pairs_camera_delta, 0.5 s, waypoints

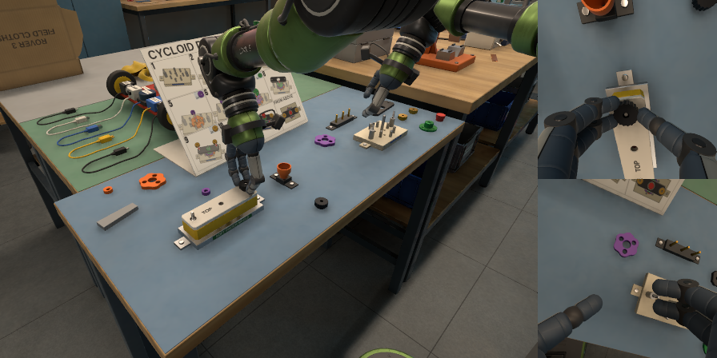R 235 -172 813, -29 52 80, 36 -71 60, 49, tips 0 -34 131, 12 33 132, -12 33 132. L -45 6 673, -2 80 60, 50 53 -69, 18, tips 0 19 145, 12 -17 147, -12 -17 147. Base. Camera 449, 0 -83 -56

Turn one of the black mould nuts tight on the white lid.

R: position x=+0 y=+0 z=+0 grip=+1 thumb thumb_x=+0 thumb_y=+0 thumb_z=+0 index index_x=+0 index_y=+1 index_z=+0 middle middle_x=+0 middle_y=+1 middle_z=+0 | L: position x=-1 y=+0 z=-1 rotation rx=-0.4 ry=+61.4 rz=+42.2 grip=-15 thumb thumb_x=+0 thumb_y=-11 thumb_z=-4 index index_x=+0 index_y=+10 index_z=-3 middle middle_x=+0 middle_y=+10 middle_z=-4
